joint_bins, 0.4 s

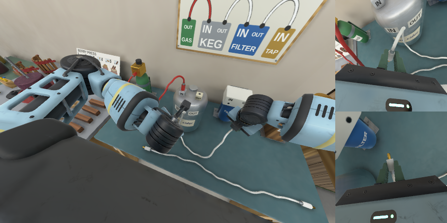R joints 115 33 -108 103 66 -74 112, 548 -167 149, 33 -11 -94, -58 -81 -10, 17. L joints 110 27 -102 136 39 -108 72, 434 120 219, 70 17 -69, -34 -77 -54, 17. Torso joints 437. Base. Camera 168 28 604, 60 23 -77, 37 -93 0

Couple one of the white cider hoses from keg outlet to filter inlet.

133 126 131 129 130 140 95 0 146 105 132 105 121 134 169 0 128 128 128 128
